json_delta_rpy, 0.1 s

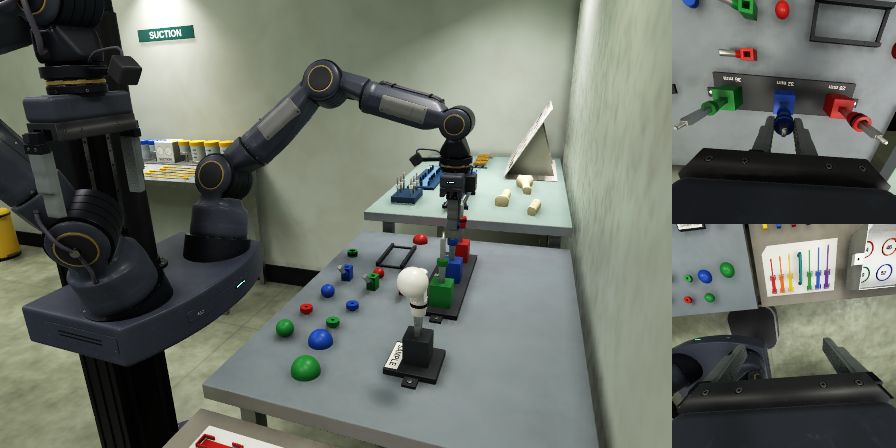R 271 -330 1159, 0 0 -100, 0 -100 0, 110. L 608 295 952, 0 0 -100, 0 100 0, 27. Base. Camera 769 -735 1294, -38 87 -31, 92 39 -4

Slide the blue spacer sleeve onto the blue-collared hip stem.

{"left": {"position": {"x": 0.0, "y": -0.2, "z": -6.2}, "grip": 0.00}}
